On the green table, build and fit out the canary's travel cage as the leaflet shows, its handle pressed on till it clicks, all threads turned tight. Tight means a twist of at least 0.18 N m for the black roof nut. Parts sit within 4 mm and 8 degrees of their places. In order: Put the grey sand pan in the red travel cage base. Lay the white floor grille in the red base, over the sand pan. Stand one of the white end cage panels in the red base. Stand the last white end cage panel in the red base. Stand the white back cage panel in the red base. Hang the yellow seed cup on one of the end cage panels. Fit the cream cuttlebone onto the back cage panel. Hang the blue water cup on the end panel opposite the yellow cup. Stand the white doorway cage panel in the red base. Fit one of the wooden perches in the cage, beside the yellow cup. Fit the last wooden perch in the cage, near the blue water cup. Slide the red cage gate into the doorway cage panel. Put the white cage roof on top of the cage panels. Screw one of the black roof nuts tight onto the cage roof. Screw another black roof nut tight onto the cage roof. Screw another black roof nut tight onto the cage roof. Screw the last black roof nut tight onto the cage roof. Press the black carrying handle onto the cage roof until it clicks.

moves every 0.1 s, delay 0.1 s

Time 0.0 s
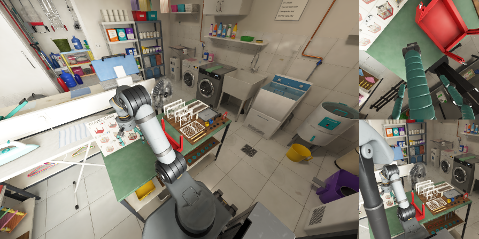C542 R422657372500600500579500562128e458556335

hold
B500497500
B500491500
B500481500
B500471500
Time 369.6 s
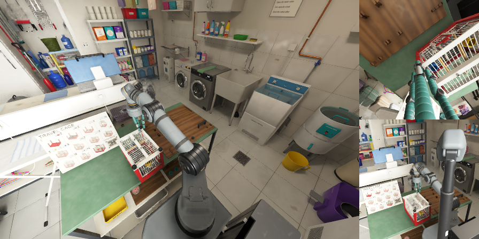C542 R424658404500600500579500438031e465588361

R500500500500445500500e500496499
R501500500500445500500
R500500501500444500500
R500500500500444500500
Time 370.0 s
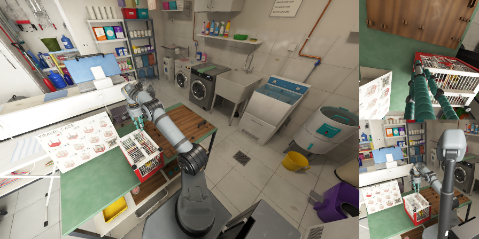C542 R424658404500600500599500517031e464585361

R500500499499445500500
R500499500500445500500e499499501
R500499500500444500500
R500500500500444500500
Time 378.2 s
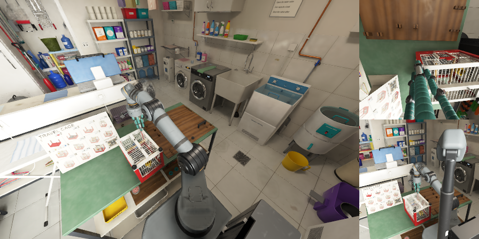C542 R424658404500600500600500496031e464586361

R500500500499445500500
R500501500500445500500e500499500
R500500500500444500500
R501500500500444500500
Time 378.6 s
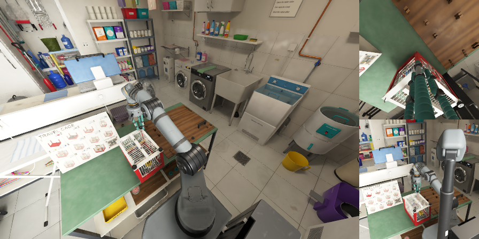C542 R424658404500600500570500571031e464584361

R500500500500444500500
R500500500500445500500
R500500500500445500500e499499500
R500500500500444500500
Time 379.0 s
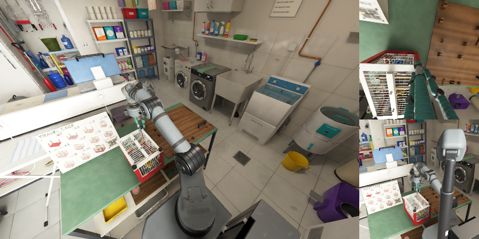C542 R424658404500600500494500600031e464582360

R500500500500444500500
R500500500500445500500
R500500500500445500500
R500500500500444500500e500501500
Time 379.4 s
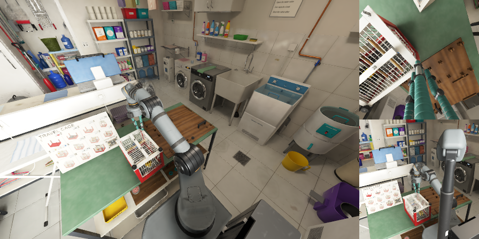C542 R424658404499600500422500562031e464581360

R500500500500444500500
R500500500501457500500
R500500500501479500500
hold
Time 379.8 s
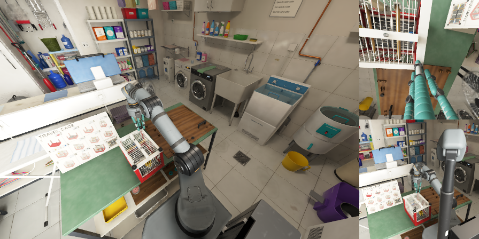C542 R424658404499600500400499497031e464581360

hold
hold
hold
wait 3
R500501500500500500469
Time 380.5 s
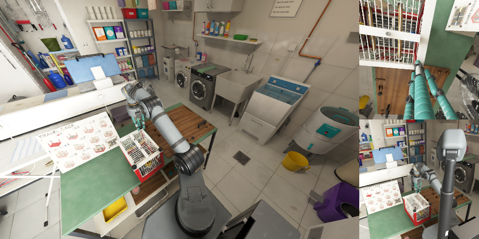C542 R424658404500600500400500496031e464580360

hold
R500500500
hold
hold
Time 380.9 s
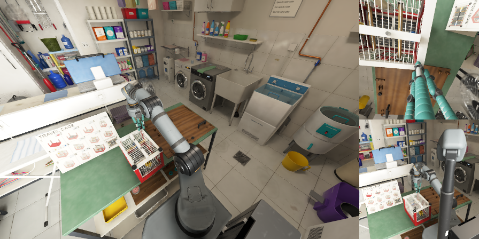C542 R424658404500600500400500496024e464580360

hold
hold
hold
R499499500500512500500
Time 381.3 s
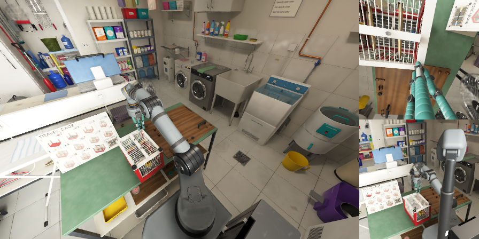C542 R424658404500600500400500496023e463580360

R499499500500535500500
R499499500500550500500e500504501
R499499500500555500500
R499499501500556500500
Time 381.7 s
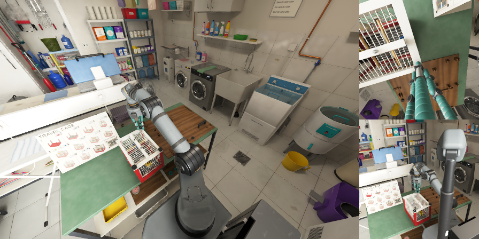C542 R424658404500600500412500548023e464581360

R499499501500556500500
R499499501500556500500
R500499501500556500500e501503501
R500499501500556500500
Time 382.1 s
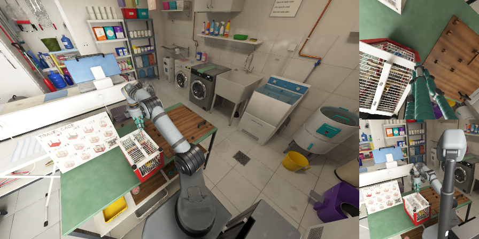C542 R424658404500600500477500597023e464581360

R500499501500556500500
R500499501500556500500e501505501
R500499501500556500500
R500499501500556500500
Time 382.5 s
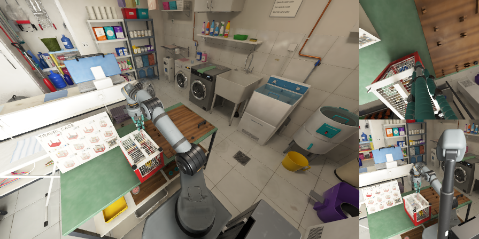C542 R424658404500600500557500582023e464583360

R500499501500556500500
R500499501500556500500
R500499500500555500500e502506501
R500499500500555500500
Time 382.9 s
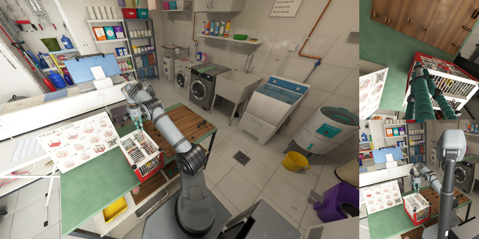C542 R424658404500600500599500512023e464584361

R501499500500556500500
R500499500500556500500
R500499500500556500500e501507501
R500499500500556500500
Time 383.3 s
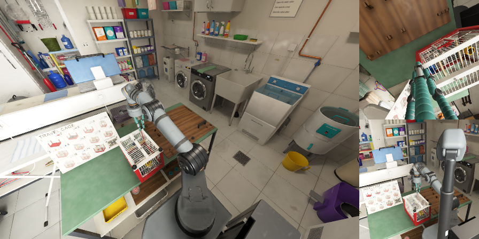C542 R424658404500600500575500434023e465587361

R500499500500555500500
R500499500500555500500
R500499500500556500500e500509502
R500499500500556500500
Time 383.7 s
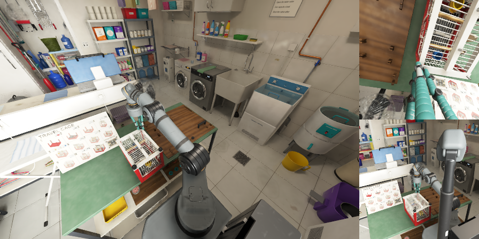C542 R424658404500600500502500400023e465589362

R500499500500556500500
R500499500500556499500
R499499500500555499500e497512501
R499499500500543500500
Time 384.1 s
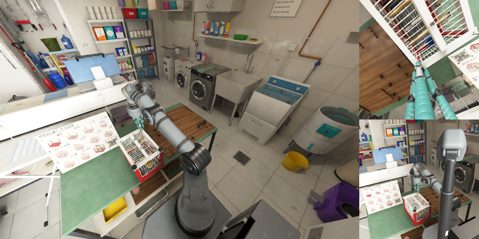C542 R424658404500600500427500432023e465594362

R499498500500521500500
hold
hold
R499498500500499500510
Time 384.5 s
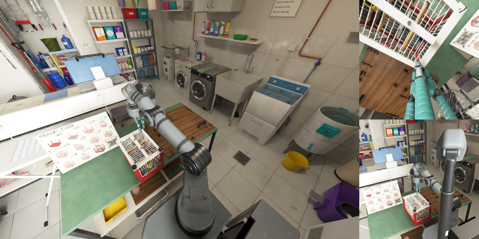C542 R424659404500600500410500456023e465597363

R499498500500499500508
hold
hold
R501501500500496500500
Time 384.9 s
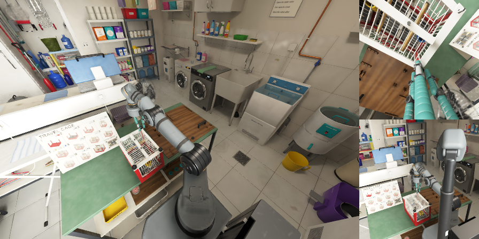C542 R424658404500600500410500456031e464596363

R501501500500477500500
R500500500500456500500
R500500500500446500500
R499500500500445500500
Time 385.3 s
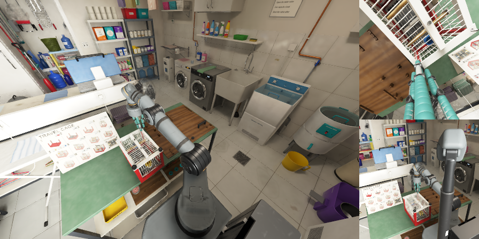C542 R424658404500600500438500422031e465594362

R500500500500445500500
R500499500500444500500e500495499
R501500500500444500500
R500500500500444500500
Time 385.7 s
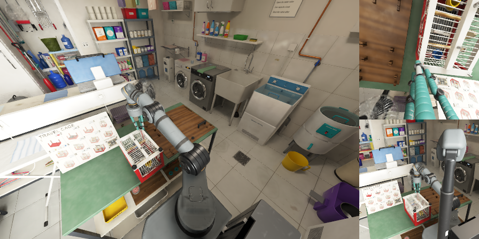C542 R424658404500600500517500401031e465590362

R500500500500444500500
R500500499500445500500
R500499500500445500500
R500500500500444500500e499498500
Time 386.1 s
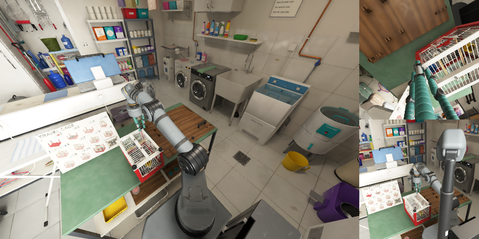C542 R424658404500600500584500446031e465587361

R500500500500444500500
R500500500500445500500
R500499500500445500500
R500500500499444500500
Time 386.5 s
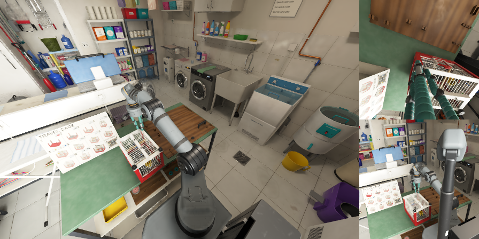C542 R424658404500600500596500527031e464585361

R500500500499444500500
R500500501500445500500e500499500
R500500500500444500500
R501500500500448500500
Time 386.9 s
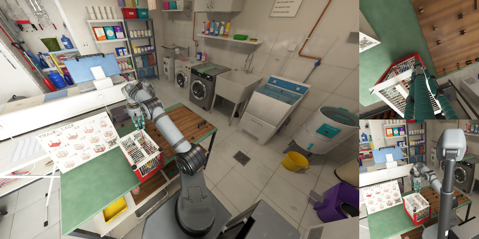C542 R424658404500600500544500590031e464583360

R500500500500468500500
R500500500500489500500
R500500500
hold
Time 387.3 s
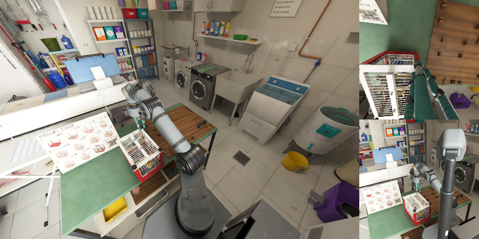C542 R424658404500600500506500600031e464582360

R500500500500500500469
hold
hold
hold
hold
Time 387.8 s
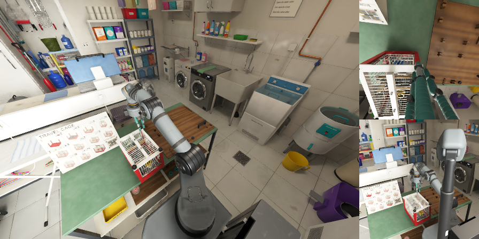C542 R424658404500600500506500600025e464582360

hold
hold
hold
R499500500500504500500
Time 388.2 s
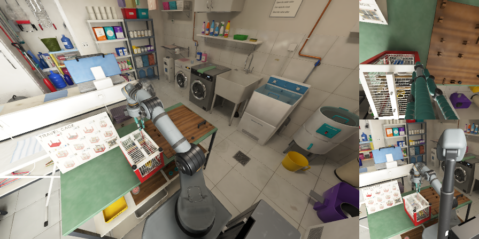C542 R424658404500600500506500600023e464582360

R499500500500523500500
R499500500500544500500e501504500
R499500500500554500500
R499500500500555500500
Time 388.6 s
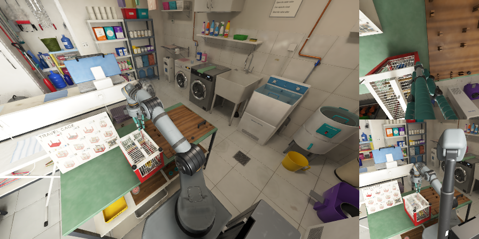C542 R424658404500600500539500592023e464583360

R499500500500556500500
R499500500500556500500e501506501
R499500500500556500500
R499500501500555500500
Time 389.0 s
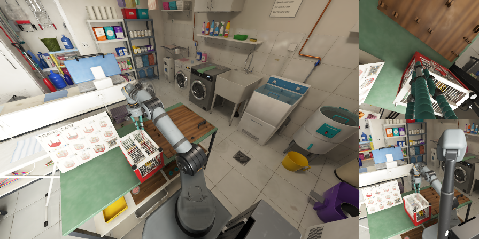C542 R424658404500600500595500532023e464584361

R499500501500555500500
R499500501500556500500e501507501
R500500501500556500500
R500500501500556500500
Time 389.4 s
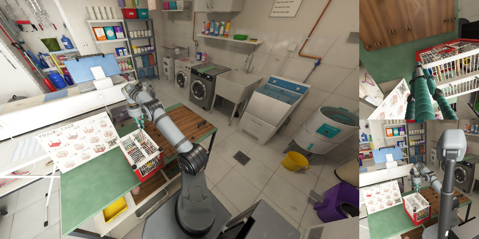C542 R424658404500600500587500451023e465586361

R500500501500556500500
R500500501500556500500e500509502
R500499501500557500500
R500499501500558500500
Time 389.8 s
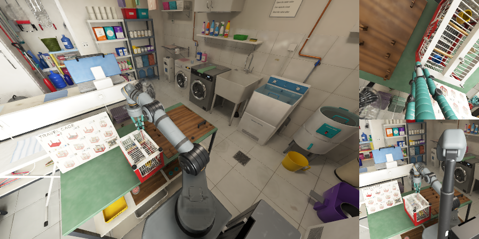C542 R424658404500600500524500403023e465589361

R500499501500558500500
R501500500500559500500
R500500500500560500500e501512501
R500500499500556500500
